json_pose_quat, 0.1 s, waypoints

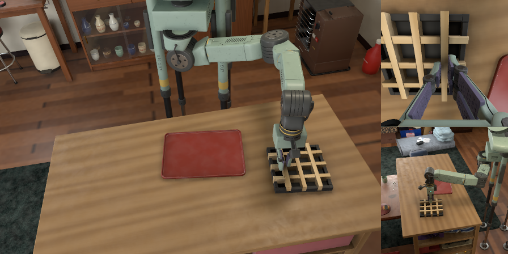R 645 390 47, -1 0 -100, 18 -98 0, 11. Base. Camera 1330 286 906, -67 -18 -72, -17 98 -8
{"arm": {"position": [0.645, 0.390, 0.047], "rotation": [0.001, 0.996, 0.088, -0.003], "gripper": 0.011}, "base": [0.000, 0.000, 0.000]}

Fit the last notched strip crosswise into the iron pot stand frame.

{"arm": {"position": [0.645, 0.390, 0.048], "rotation": [0.000, 0.997, 0.081, 0.001], "gripper": 0.025}}
